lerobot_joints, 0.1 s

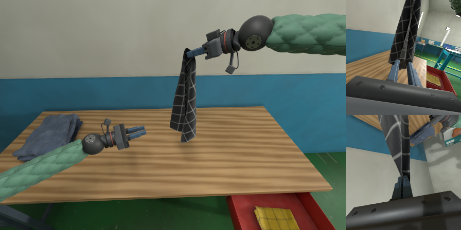R joints 119 56 -108 126 89 -21 -161, 703 -67 1425, 46 79 -41, -86 51 0, 2. L joints 21 62 -44 127 138 -14 -81, 613 140 1110, 40 -92 -3, -92 -40 0, 22. Torso joints 836. Base. Head 0 40. Camera 146 1 1604, 76 0 -65, 0 -100 0
{"right_j1.pos": 119.0, "right_j2.pos": 56.5, "right_j3.pos": -107.8, "right_j4.pos": 125.8, "right_j5.pos": 88.6, "right_j6.pos": -21.4, "right_j7.pos": -160.7, "right_grip.pos": 2, "left_j1.pos": 20.9, "left_j2.pos": 62.0, "left_j3.pos": -44.3, "left_j4.pos": 127.1, "left_j5.pos": 137.8, "left_j6.pos": -14.0, "left_j7.pos": -81.1, "left_grip.pos": 20, "t1.pos": 836.0, "forward.pos": 0.0, "left.pos": 0.0, "turn_left.pos": 0.0, "pan.pos": 0.0, "tilt.pos": 40.2}

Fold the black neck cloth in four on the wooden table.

{"right_j1.pos": 119.3, "right_j2.pos": 56.2, "right_j3.pos": -108.0, "right_j4.pos": 126.0, "right_j5.pos": 86.8, "right_j6.pos": -21.9, "right_j7.pos": -158.3, "right_grip.pos": 0, "left_j1.pos": 20.9, "left_j2.pos": 62.0, "left_j3.pos": -44.3, "left_j4.pos": 127.1, "left_j5.pos": 137.8, "left_j6.pos": -14.0, "left_j7.pos": -81.1, "left_grip.pos": 20, "t1.pos": 836.1, "forward.pos": 0.0, "left.pos": 0.1, "turn_left.pos": 0.0, "pan.pos": 0.0, "tilt.pos": 40.2}
